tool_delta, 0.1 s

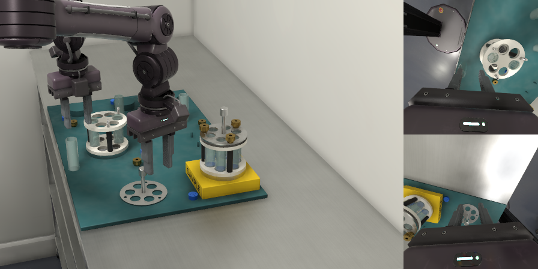R -86 617 1117, -1 100 0, -78 -1 -63, 35. L -287 627 1345, -1 100 1, 85 0 52, 38. Base. Camera 748, 0 44 90, 100 0 0

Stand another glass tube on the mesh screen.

R500500500 L486480502500499490500 B500500500
